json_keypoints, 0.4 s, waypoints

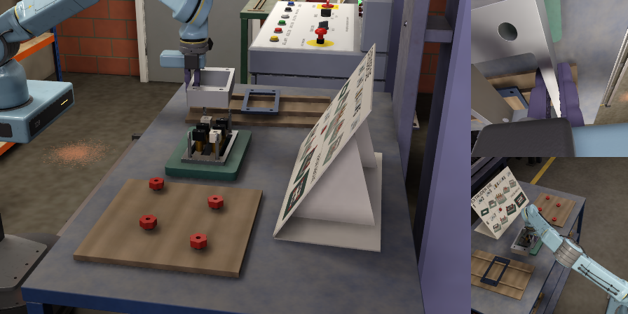R 681 -177 133, -1 0 -100, -100 -10 1, 8. Base. Camera 1025 -1549 615, -16 89 -43, 98 18 0
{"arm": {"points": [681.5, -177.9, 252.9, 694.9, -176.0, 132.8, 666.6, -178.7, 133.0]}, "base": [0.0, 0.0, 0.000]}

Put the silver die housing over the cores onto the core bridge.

{"arm": {"points": [697.0, -291.3, 252.7, 707.4, -290.8, 132.7, 687.4, -290.8, 132.6]}, "base": [0.0, -0.1, 0.000]}
